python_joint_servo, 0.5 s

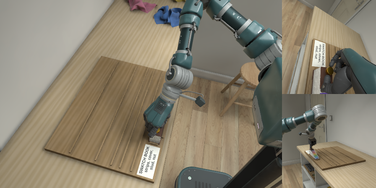R joints 113 31 -128 127 59 -30 53, 407 36 83, -1 -2 -100, 49 87 -2, 14, tips 18 27 107, 18 67 108, 7 44 73, -10 40 64, -22 39 56. Torso joints 700. Base. Camera 442 506 815, 6 -65 -75, -98 -17 7
arm.servo_j([1.978, 0.547, -2.229, 2.214, 1.025, -0.527, 0.917])
arm.gripper.move(0.014)
arm.move_thumb(0.018, 0.027, 0.107)
arm.move_index(0.018, 0.067, 0.108)
arm.move_middle(0.007, 0.044, 0.073)
arm.move_ring(-0.010, 0.040, 0.064)
arm.move_little(-0.022, 0.039, 0.056)
torso.move(0.700)
base.move(0.000, 0.000, 0.000)

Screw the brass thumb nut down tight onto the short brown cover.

arm.servo_j([2.005, 0.529, -2.281, 2.078, 1.841, -0.354, -0.203])
arm.move_middle(0.006, 0.043, 0.074)
arm.move_ring(-0.010, 0.040, 0.066)
arm.move_little(-0.021, 0.039, 0.059)
torso.move(0.701)
base.move(0.000, 0.000, 0.001)
